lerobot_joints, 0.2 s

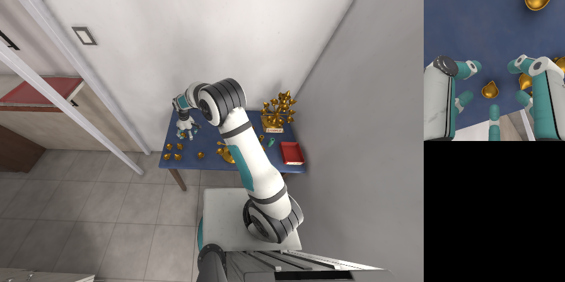R joints -33 46 86 0 48 -65, 568 336 99, -1 0 -100, -14 99 0, 72, tips 0 -44 147, 42 -14 147, 26 35 147, -26 35 147, -42 -14 146. Torso joints 692. Base. Camera 13 188 845, 55 -1 -84, -1 -100 0
{"j1.pos": -33.3, "j2.pos": 46.3, "j3.pos": 85.8, "j4.pos": 0.2, "j5.pos": 48.0, "j6.pos": -64.6, "grip.pos": 45, "thumb_x.pos": 0.0, "thumb_y.pos": -44.1, "thumb_z.pos": 146.6, "index_x.pos": 42.2, "index_y.pos": -13.7, "index_z.pos": 146.6, "middle_x.pos": 25.7, "middle_y.pos": 35.3, "middle_z.pos": 147.0, "ring_x.pos": -25.5, "ring_y.pos": 35.3, "ring_z.pos": 146.8, "little_x.pos": -41.6, "little_y.pos": -13.5, "little_z.pos": 146.3, "t1.pos": 692.1, "forward.pos": 0.0, "left.pos": 0.0, "turn_left.pos": 0.0}

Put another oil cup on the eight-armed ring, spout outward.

{"j1.pos": -34.6, "j2.pos": 53.5, "j3.pos": 74.8, "j4.pos": 0.4, "j5.pos": 51.7, "j6.pos": -60.3, "grip.pos": 45, "thumb_x.pos": 0.0, "thumb_y.pos": -44.2, "thumb_z.pos": 146.6, "index_x.pos": 42.3, "index_y.pos": -13.8, "index_z.pos": 146.5, "middle_x.pos": 25.1, "middle_y.pos": 34.6, "middle_z.pos": 146.9, "ring_x.pos": -24.9, "ring_y.pos": 34.7, "ring_z.pos": 146.7, "little_x.pos": -40.8, "little_y.pos": -13.1, "little_z.pos": 146.7, "t1.pos": 692.1, "forward.pos": 0.0, "left.pos": -0.1, "turn_left.pos": 0.0}
